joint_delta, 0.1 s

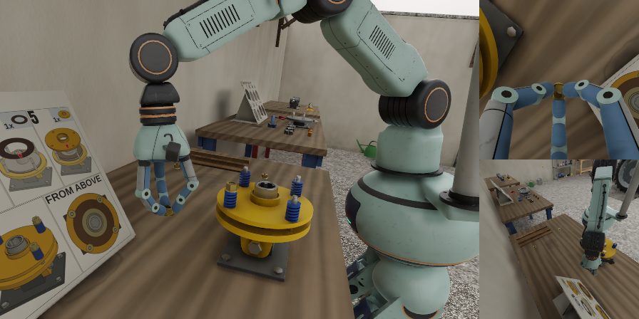R joints -37 47 71 2 62 26, 445 378 906, -15 3 -99, 97 17 -15, 13, tips 0 -16 145, 12 7 143, -12 7 144. Torso joints 279. Base. Camera 230 812 1145, 20 -94 -28, -97 -24 11

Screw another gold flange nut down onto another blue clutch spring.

R487472512472472379487t500505497i493496496m507496496 B500500500
